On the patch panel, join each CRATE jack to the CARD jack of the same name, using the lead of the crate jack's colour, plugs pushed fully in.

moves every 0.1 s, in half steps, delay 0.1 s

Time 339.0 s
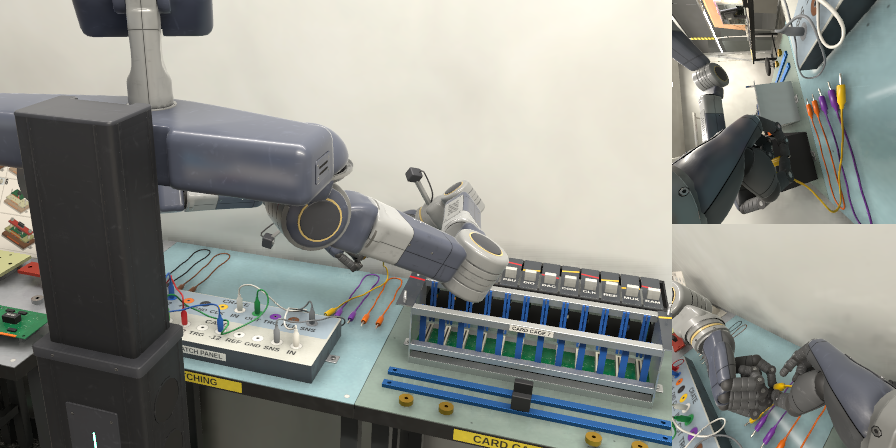C523 R520670605425563480486516598012t515528624i515566625m507544574r490541566l478539560e556634512 L517677603574561527466500594000t518462606i523450608m507455563r490457556l478458551e400638590

hold
hold
hold
hold
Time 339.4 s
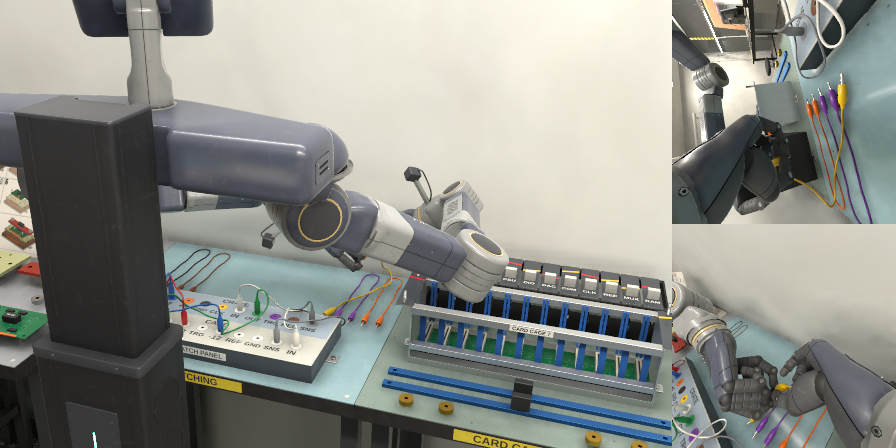C523 R520670605425563480487516598012t515528624i515566625m507544574r490540567l478539560e556634512 L517677603574561527466500594000t518462606i523450608m507455563r490457556l478458551e400638590

hold
hold
R499498496503504503500r501500499
R501498493508508509500
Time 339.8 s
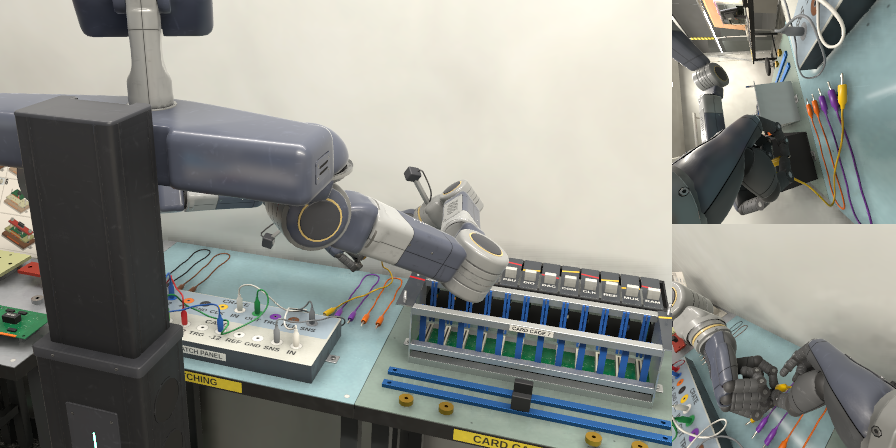C523 R520670605425563480487515598012t515528624i515566625m507544574r490540567l478539560e556634512 L517677603574561527466500594000t518462606i523450608m507455563r490457556l478458551e400638590

R504500490513510516500
R506502489514514517500r500501500
R504502490513512516500
R503502492508508511500e492520480
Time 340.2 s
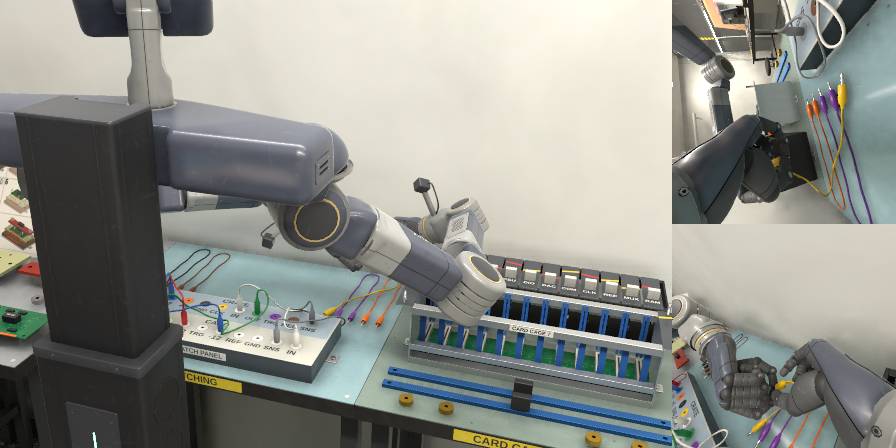C523 R521670604417556492494505600012t515528624i515566625m507544574r491540566l479539560e554641506 L517677603574561527466500594000t518462606i523450608m507455563r490457556l478458551e400638590

hold
R497500497501502501500m499500501r499500500
hold
hold
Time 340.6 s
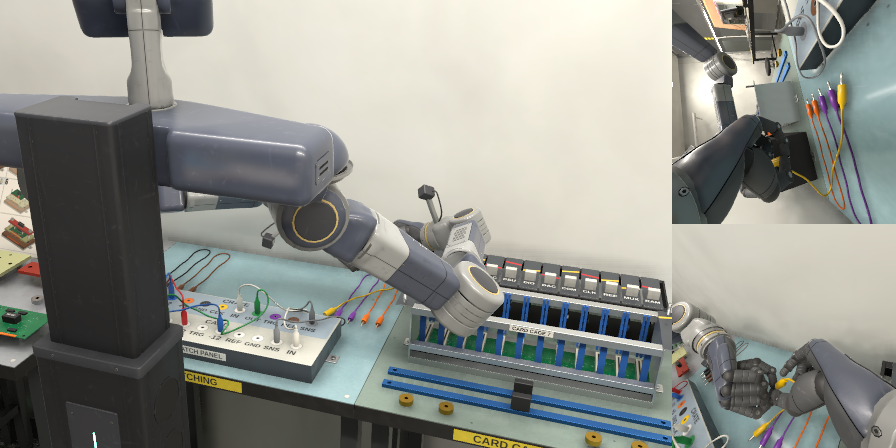C523 R521671603415553496497502600012t515528624i515566625m506544574r490541566l479539560e553644502 L517677603574561527466500594000t518462606i523450608m507455563r490457556l478458551e400638590

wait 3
R500500500
R500502500
R500502500
hold
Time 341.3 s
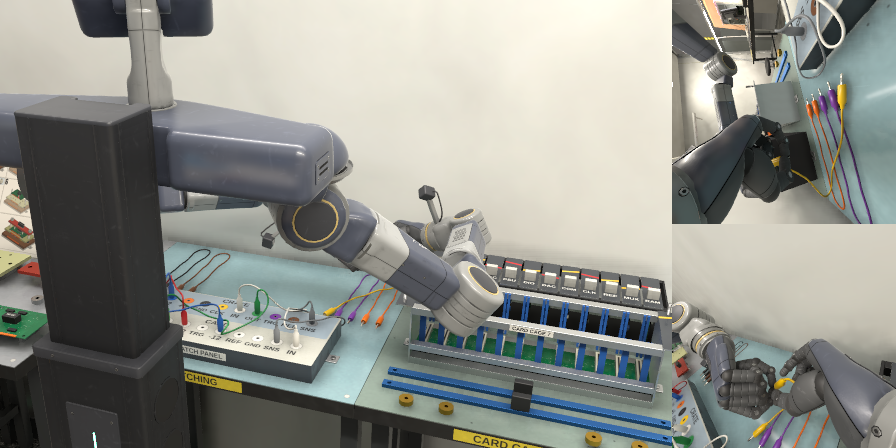C523 R521671603415553496497502600012t515528624i515566625m506544575r490541566l478539560e553644503 L517677603574561527466500594000t518462606i523450608m507455563r490457556l478458551e400638590

hold
Rm501500500
hold
hold
hold
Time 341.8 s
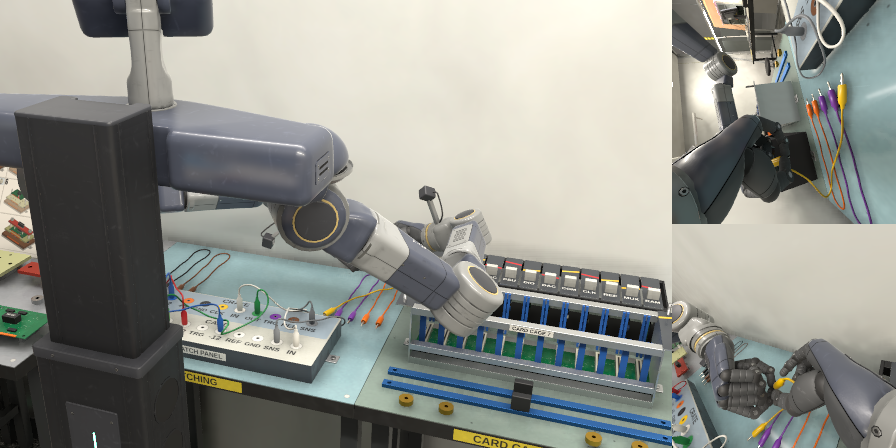C523 R521671604415553496497502600012t515528624i515566625m507544575r490541566l478539560e553644503 L517677603574561527466500594000t518462606i523450608m507455563r490457556l478458551e400638590

Rt500505500i500495500
R497498497m499500500
Ri500495500
Rt500504500i500495500
Rt500502499i500497499
